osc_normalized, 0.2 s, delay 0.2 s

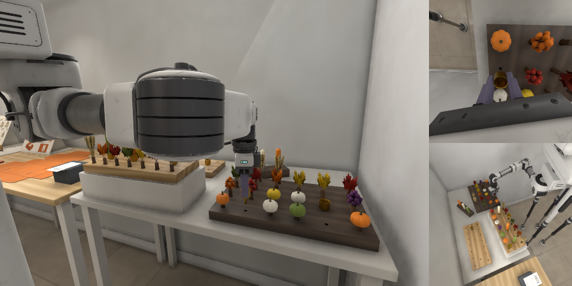R 611 -227 99, 1 0 -100, 85 52 1, 27. Base. Camera 117 -538 382, 74 63 -23, 64 -77 -5

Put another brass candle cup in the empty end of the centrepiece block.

[0.093, 0.204, 0.151, 0.000, 0.000, 0.000, 0.60, 0.000, 0.000, 0.000]
